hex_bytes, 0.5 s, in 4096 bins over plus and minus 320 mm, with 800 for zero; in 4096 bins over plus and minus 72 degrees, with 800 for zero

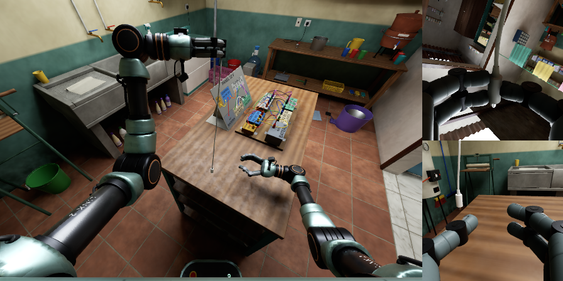R 155 631 419, -95 4 31, 31 0 95, 32, tips 0 -25 145, 12 24 147, -12 24 147. L 37 147 464, 98 9 17, -19 34 92, 8, tips 0 15 129, 12 -10 130, -12 -10 130. Base. Head 0 48. Camera 746, 0 74 67, 100 0 0

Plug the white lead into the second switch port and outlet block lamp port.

800800800800800800BF1800800800800800800800800800800800800800800800FFF800800800800800800800800800800800800800800
